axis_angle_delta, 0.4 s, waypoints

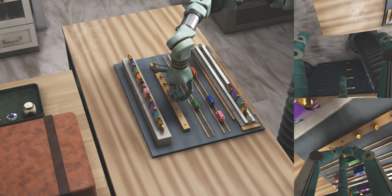R 595 -331 970, 0 0 -100, -99 -14 -1, 7, tips 0 -10 146, 10 6 146, -11 6 147. L 520 153 1175, 0 0 -100, 0 -100 0, 142, tips 0 82 147, 71 -41 147, -71 -41 147. Base. Camera 1487 592 2136, -46 -57 -67, -77 64 -2

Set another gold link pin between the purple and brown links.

right position: -14.9 5.9 2.7; rotation: -0.12 0.99 -0.02 0.2; gripper: 0.0; thumb: 0.0 1.1 -0.6; index: -1.4 -0.8 -0.9; middle: 1.4 -0.8 -0.9
left position: 0.0 0.0 0.0; rotation: -0.51 -0.85 0.13 0.1
base: 0.0 0.0 0.0
